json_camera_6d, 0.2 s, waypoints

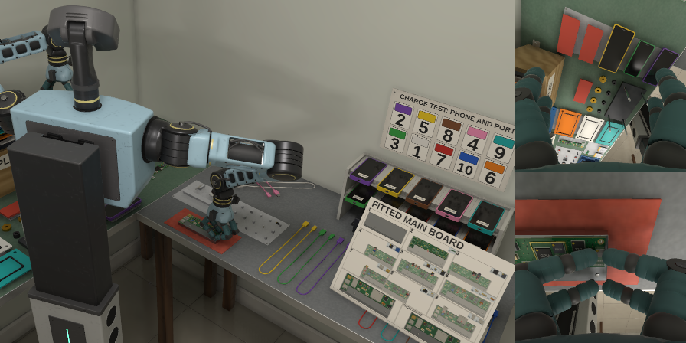R -128 217 1735, -12 88 47, 82 35 -45, 3, tips 19 -10 109, 19 10 110, -19 10 109, -19 -9 109. L -652 -237 1789, -7 84 53, 97 19 -18, 112, tips 19 66 131, 19 -66 131, -19 -66 131, -19 66 131. Base. Camera 1982, 7 -84 -53
{"right": {"position": [-0.128, 0.217, 1.735], "rotation": [0.561, -0.328, 0.760, 0.819, 0.354, -0.452], "gripper": 0.003, "thumb": [0.019, -0.010, 0.109], "index": [0.019, 0.010, 0.110], "middle": [-0.019, 0.010, 0.109], "ring": [-0.019, -0.009, 0.109]}, "left": {"position": [-0.652, -0.237, 1.789], "rotation": [0.252, -0.501, 0.828, 0.965, 0.194, -0.176], "gripper": 0.112, "thumb": [0.019, 0.066, 0.131], "index": [0.019, -0.066, 0.131], "middle": [-0.019, -0.066, 0.131], "ring": [-0.019, 0.066, 0.131]}, "base": [0.000, 0.000, 0.000]}

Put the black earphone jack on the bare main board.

{"right": {"position": [-0.127, 0.212, 1.732], "rotation": [0.561, -0.328, 0.760, 0.819, 0.354, -0.452], "gripper": 0.003, "thumb": [0.019, -0.010, 0.109], "index": [0.019, 0.010, 0.109], "middle": [-0.019, 0.010, 0.109], "ring": [-0.019, -0.010, 0.109]}, "left": {"position": [-0.652, -0.237, 1.789], "rotation": [0.252, -0.501, 0.828, 0.965, 0.194, -0.176], "gripper": 0.112, "thumb": [0.019, 0.066, 0.131], "index": [0.019, -0.066, 0.131], "middle": [-0.019, -0.066, 0.131], "ring": [-0.019, 0.066, 0.131]}, "base": [0.000, 0.000, 0.000]}
